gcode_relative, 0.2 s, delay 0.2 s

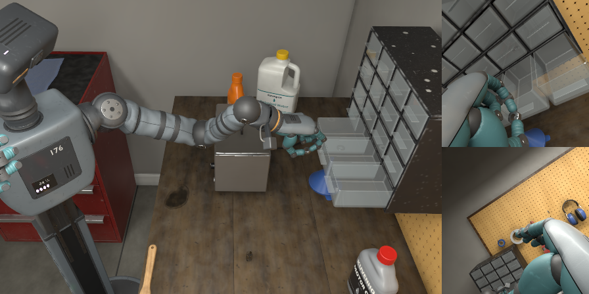R 349 -109 655, -19 98 -10, 89 21 41, 96, tips 15 -12 123, 21 106 124, 4 106 125, -13 107 122, -28 104 102. L 466 507 323, 17 29 -94, -52 -78 -34, 5, tips 18 -33 106, 19 -60 108, 6 -45 63, -10 -43 55, -22 -42 51. Camera 808 -135 968, -53 52 -67, 70 72 0

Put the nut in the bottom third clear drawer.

T1 G91 G1 X0.2 Y0.3 Z0.0
T2 G91 G1 X18.4 Y19.4 Z0.0 A-4.6 B3.0 C-3.4 S0.0
